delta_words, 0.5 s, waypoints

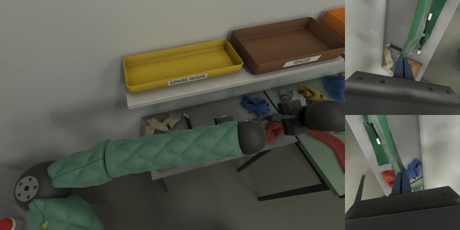R 372 554 319, -12 87 48, -21 -49 85, 2. L 148 554 264, -12 87 48, 20 49 -85, 2. Base. Camera 748, -2 85 52, 100 3 0

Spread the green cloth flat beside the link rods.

R left 10 down 51 away 48 tipaway 0 close 2 L left 11 down 51 away 47 tipaway 0 close 2 B500500500
